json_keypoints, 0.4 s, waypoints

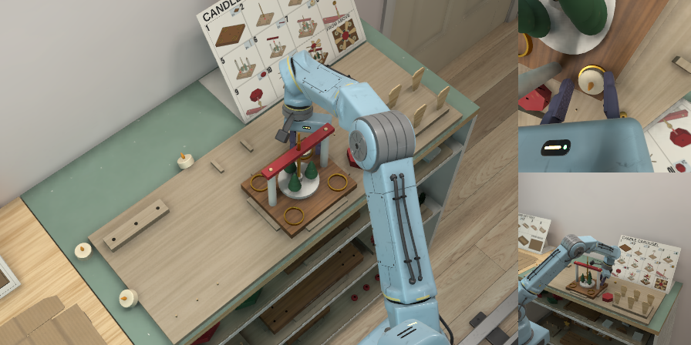R 588 -175 58, -22 27 -94, 77 64 0, 47. Base. Camera -111 452 1400, 44 -32 -84, -65 -76 -5
{"arm": {"points": [613.5, -206.9, 171.1, 561.7, -196.4, 58.3, 613.4, -153.7, 58.4]}, "base": [0.0, 0.0, 0.000]}

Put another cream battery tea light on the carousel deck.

{"arm": {"points": [632.6, -207.2, 206.5, 577.7, -193.2, 94.7, 637.2, -152.3, 93.9]}, "base": [0.1, -0.1, 0.000]}
